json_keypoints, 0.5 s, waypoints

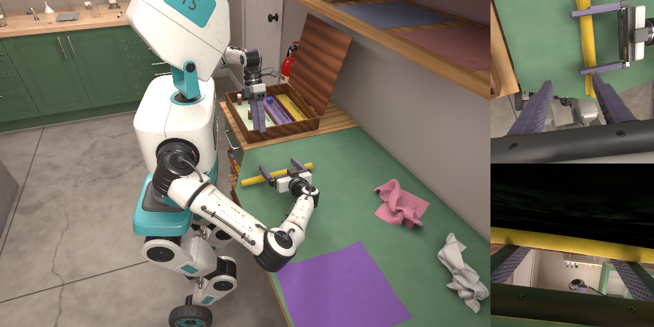R 368 97 28, -28 93 -25, -96 -28 1, 128. L 299 169 159, 12 -40 -91, 25 -87 42, 64. Base. Camera 215 -790 812, 2 75 -66, 100 -4 -1
{"right": {"points": [401.7, -14.9, 57.5, 439.3, 117.6, 27.6, 297.5, 75.5, 28.5]}, "left": {"points": [284.9, 217.9, 268.0, 309.6, 133.0, 176.7, 288.8, 205.9, 141.5]}, "base": [0.0, 0.0, 0.000]}

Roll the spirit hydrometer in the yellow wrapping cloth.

{"right": {"points": [395.1, 3.4, 51.1, 434.2, 135.4, 20.9, 292.0, 94.2, 19.2]}, "left": {"points": [285.3, 218.5, 267.9, 310.3, 132.8, 177.5, 289.7, 205.4, 141.6]}, "base": [-0.1, 0.0, 0.000]}
